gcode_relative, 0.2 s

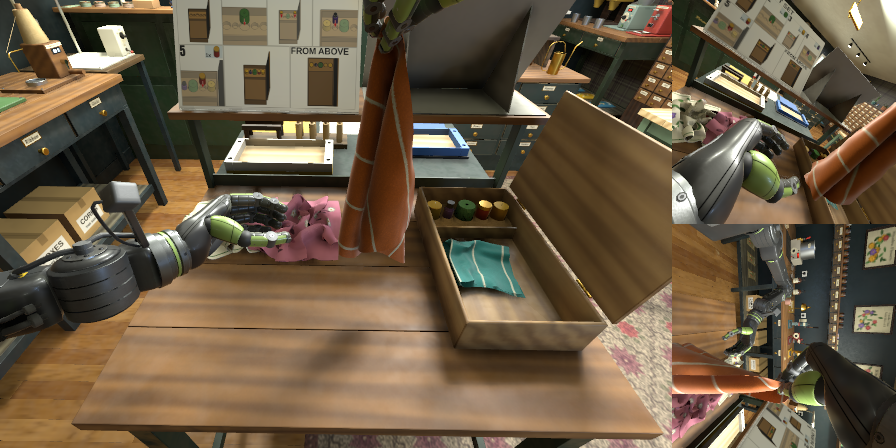R 473 -42 483, 60 36 -71, -50 86 2, 0, tips 11 46 124, 21 50 126, 2 54 128, -13 47 122, -28 49 109. L 458 94 244, 20 -94 -28, -98 -20 -2, 42, tips 15 -18 125, 21 -75 125, 4 -75 125, -13 -76 122, -27 -78 109. Base. Head 0 40. Camera 108 14 539, 76 -1 -65, 0 -100 1

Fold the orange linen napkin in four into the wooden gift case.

T1 G91 G1 X13.4 Y6.4 Z1.2 A-0.9 B0.5 C-7.9 S0.0
T2 G91 G1 X8.0 Y0.5 Z0.0 A0.8 B0.3 C-0.9 S42.2
